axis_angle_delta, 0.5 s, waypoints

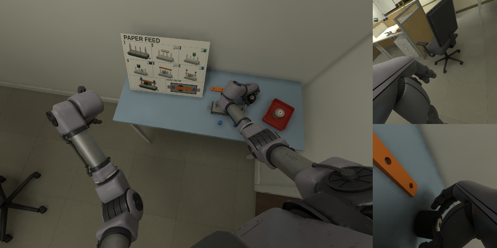R 396 -559 29, -53 -32 -79, 51 -86 0, 63, tips 15 8 124, 24 86 126, 5 85 126, -11 40 66, -27 37 60. L 578 219 239, 14 0 -99, -3 -100 0, 96, tips 15 12 123, 26 -105 124, 5 -106 125, -16 -106 122, -40 -102 103. Base. Camera 205 -27 887, 27 -16 -95, -51 -86 0

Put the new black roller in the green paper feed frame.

right position: 0.0 0.0 0.0; rotation: 0.18 -0.86 0.48 0.1; gripper: 5.0; thumb: 0.0 0.7 0.0; index: 0.0 -0.6 0.0; middle: 0.0 -0.8 0.0; ring: 0.0 0.0 0.0; little: 0.0 0.0 0.0
left position: 0.0 0.0 0.0
base: 0.0 0.0 0.0
